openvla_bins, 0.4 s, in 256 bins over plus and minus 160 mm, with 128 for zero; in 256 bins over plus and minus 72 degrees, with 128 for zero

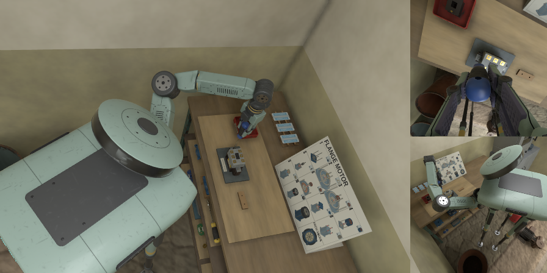R 164 -34 1367, -19 52 83, 57 75 -34, 31. Base. Camera 1341, 19 -52 -83

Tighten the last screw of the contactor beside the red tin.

125 128 128 145 81 52 46 128 128 128
